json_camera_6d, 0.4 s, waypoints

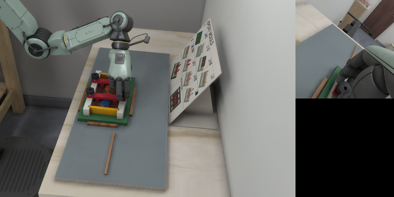R -93 -22 1261, -6 77 63, -2 63 -78, 19, tips 14 37 148, 33 71 149, 8 78 149, -13 51 67. Base. Camera 892, 7 -77 -64
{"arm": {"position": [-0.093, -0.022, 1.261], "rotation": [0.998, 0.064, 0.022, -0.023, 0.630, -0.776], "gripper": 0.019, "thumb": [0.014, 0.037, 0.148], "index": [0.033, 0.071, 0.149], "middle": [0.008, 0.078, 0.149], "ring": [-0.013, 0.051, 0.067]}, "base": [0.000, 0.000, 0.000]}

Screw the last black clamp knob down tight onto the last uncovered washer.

{"arm": {"position": [-0.095, -0.023, 1.258], "rotation": [0.997, 0.077, 0.012, -0.040, 0.635, -0.771], "gripper": 0.018, "thumb": [0.015, 0.036, 0.148], "index": [0.033, 0.072, 0.149], "middle": [0.008, 0.079, 0.149], "ring": [-0.013, 0.051, 0.067]}, "base": [0.000, 0.000, 0.000]}
